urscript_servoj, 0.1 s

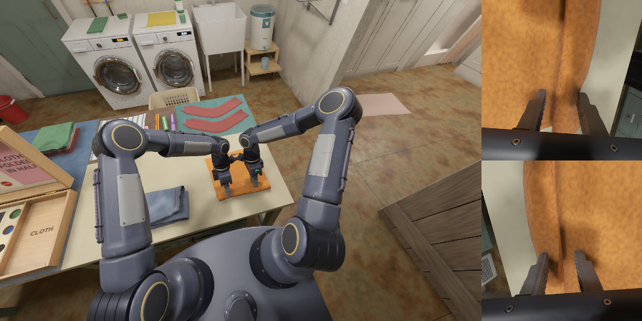R joints 21 54 29 103 -46 65 -50, 374 -181 845, -39 0 -92, 92 0 -39, 32. L joints -13 69 23 87 -30 63 -35, 370 -53 846, -39 0 -92, -92 0 39, 39. Torso joints 553. Base. Head -16 56. Camera 41 -21 1555, 54 -16 -83, -28 -96 0
servoj([0.3674, 0.9377, 0.4999, 1.8024, -0.7983, 1.1260, -0.8686]) # right
rq_move(180) # right
servoj([-0.2329, 1.1968, 0.4048, 1.5107, -0.5293, 1.0948, -0.6103]) # left
rq_move(166) # left
set_torso([0.553])
set_base([0.000, 0.000, 0.0000])
set_head([-0.2824, 0.9709])

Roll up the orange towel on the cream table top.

servoj([0.3658, 0.9864, 0.5004, 1.7162, -0.7494, 1.2199, -0.9222]) # right
servoj([-0.2064, 1.2515, 0.4209, 1.4227, -0.4843, 1.1924, -0.6668]) # left
rq_move(183) # left
set_base([0.000, 0.000, -0.0001])
